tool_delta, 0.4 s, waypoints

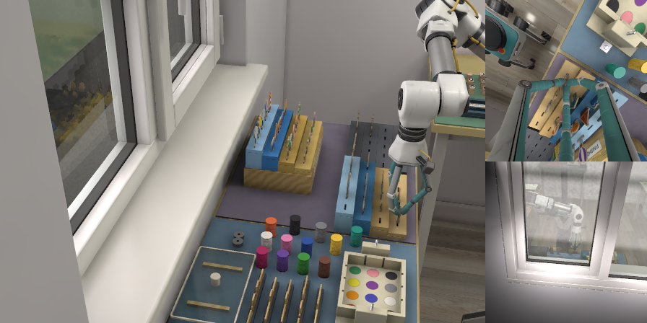R 368 898 1182, 0 100 0, -98 0 22, 0, tips 0 -8 198, 4 3 198, -5 3 198. Base. Camera 937, 0 54 84, 100 0 0

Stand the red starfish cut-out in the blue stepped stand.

R499501513499502502506t500512496i485491493m514491494 B500500500
